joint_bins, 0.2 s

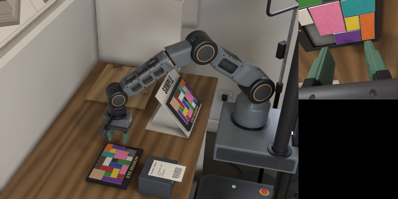R joints -31 44 77 0 59 122, 533 281 65, -1 0 -100, 100 -3 -1, 49. Torso joints 415. Base. Camera 110 1479 1111, 20 -80 -57, -97 -25 1

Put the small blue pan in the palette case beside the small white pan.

135 111 135 125 139 121 80 128 128 128 128
